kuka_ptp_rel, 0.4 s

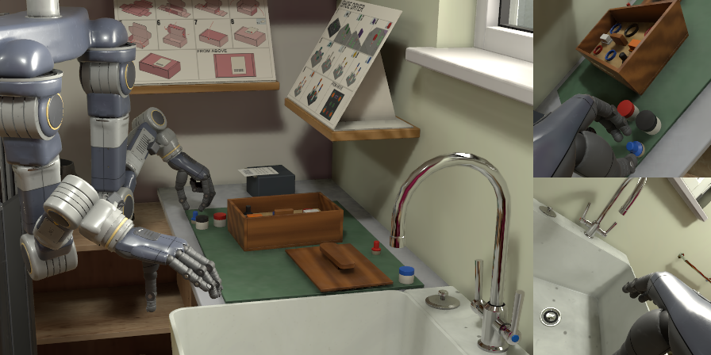R joints -87 12 138 130 36 -83 -47, 384 -327 991, 34 -1 -94, 94 1 34, 96, tips 15 -12 123, 21 106 124, 4 106 125, -13 107 122, -28 104 102. L joints 89 1 -2 112 38 -103 -69, 211 456 896, 0 0 -100, -100 -9 0, 23, tips 15 -27 124, 24 -66 125, 7 -65 125, -10 -40 66, -21 -39 60. Torso joints 647. Base. Camera 721 -1601 1557, -15 95 -27, 99 16 1

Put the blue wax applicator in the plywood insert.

L: PTP_REL {A1 -0.23, A2 -1.39, A3 0.23, A4 -2.05, A5 -0.49, A6 2.72, A7 -2.14}
L: GRIP(9.6)
L: SET_thumb({thumb_x 0.1, thumb_y -1.7, thumb_z 0.0})
L: SET_index({index_x 0.0, index_y 5.0, index_z 0.1})
L: SET_middle({middle_x 0.0, middle_y 4.8, middle_z 0.1})
